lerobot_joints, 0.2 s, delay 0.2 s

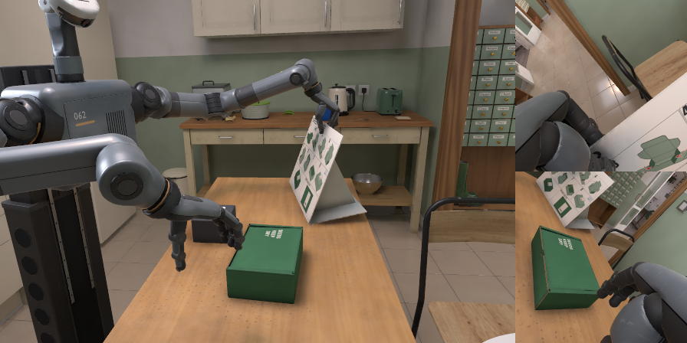R joints 28 83 -28 123 100 -48 -20, 521 -206 188, 7 12 -99, 51 85 13, 84, tips 17 -4 124, 28 97 125, 6 98 124, -17 97 121. L joints 31 75 -9 83 62 -83 27, 591 563 265, -13 -6 -99, -91 -40 14, 0, tips 17 -35 123, 24 -49 124, 6 -50 122, -13 -49 122. Torso joints 653. Base. Camera 834 -729 522, -35 89 -30, 93 36 -3
{"right_j1.pos": 27.6, "right_j2.pos": 83.2, "right_j3.pos": -27.7, "right_j4.pos": 123.4, "right_j5.pos": 99.8, "right_j6.pos": -48.4, "right_j7.pos": -19.9, "right_grip.pos": 88, "right_thumb_x.pos": 16.8, "right_thumb_y.pos": -3.6, "right_thumb_z.pos": 123.8, "right_index_x.pos": 28.2, "right_index_y.pos": 96.9, "right_index_z.pos": 124.8, "right_middle_x.pos": 5.6, "right_middle_y.pos": 97.6, "right_middle_z.pos": 124.3, "right_ring_x.pos": -17.1, "right_ring_y.pos": 97.1, "right_ring_z.pos": 121.0, "left_j1.pos": 30.8, "left_j2.pos": 74.5, "left_j3.pos": -8.8, "left_j4.pos": 83.2, "left_j5.pos": 62.3, "left_j6.pos": -83.3, "left_j7.pos": 27.3, "left_grip.pos": 0, "left_thumb_x.pos": 16.5, "left_thumb_y.pos": -35.3, "left_thumb_z.pos": 123.1, "left_index_x.pos": 23.6, "left_index_y.pos": -49.0, "left_index_z.pos": 124.3, "left_middle_x.pos": 5.6, "left_middle_y.pos": -50.4, "left_middle_z.pos": 122.4, "left_ring_x.pos": -12.7, "left_ring_y.pos": -49.3, "left_ring_z.pos": 122.0, "t1.pos": 653.1, "forward.pos": 0.0, "left.pos": 0.0, "turn_left.pos": 0.0}

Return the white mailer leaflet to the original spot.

{"right_j1.pos": 27.4, "right_j2.pos": 83.4, "right_j3.pos": -27.5, "right_j4.pos": 123.5, "right_j5.pos": 99.8, "right_j6.pos": -48.3, "right_j7.pos": -19.9, "right_grip.pos": 88, "right_thumb_x.pos": 17.0, "right_thumb_y.pos": -2.9, "right_thumb_z.pos": 123.8, "right_index_x.pos": 28.0, "right_index_y.pos": 97.5, "right_index_z.pos": 125.1, "right_middle_x.pos": 5.6, "right_middle_y.pos": 97.6, "right_middle_z.pos": 124.5, "right_ring_x.pos": -16.9, "right_ring_y.pos": 97.0, "right_ring_z.pos": 120.9, "left_j1.pos": 20.3, "left_j2.pos": 79.3, "left_j3.pos": 1.9, "left_j4.pos": 93.8, "left_j5.pos": 67.3, "left_j6.pos": -86.5, "left_j7.pos": 29.1, "left_grip.pos": 0, "left_thumb_x.pos": 20.6, "left_thumb_y.pos": -61.7, "left_thumb_z.pos": 111.9, "left_index_x.pos": 22.7, "left_index_y.pos": -33.8, "left_index_z.pos": 116.3, "left_middle_x.pos": 5.6, "left_middle_y.pos": -46.8, "left_middle_z.pos": 120.6, "left_ring_x.pos": -11.9, "left_ring_y.pos": -42.9, "left_ring_z.pos": 118.9, "t1.pos": 653.1, "forward.pos": 0.0, "left.pos": 0.0, "turn_left.pos": 0.0}
